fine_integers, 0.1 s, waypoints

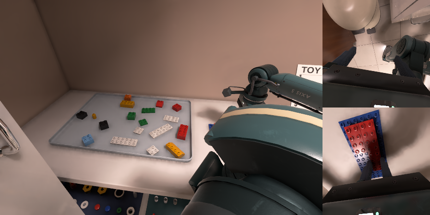R 124 -588 817, 1 -1 -100, 52 -85 1, 25. L 133 284 527, 0 13 -99, 13 -98 -13, 110. Base. Head -50 36. Camera 85 -64 1210, 52 -62 -58, -77 -64 0
12404,-58809,81749,30146,8471,86,2453,13308,28364,52671,-30076,-1981,-72,11000,0,0,0,-8716,6234

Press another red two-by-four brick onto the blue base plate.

12183,-58863,80339,30234,8633,-164,1354,13368,28291,52808,-30028,-2003,-233,11000,-5,-3,-1,-8545,6252
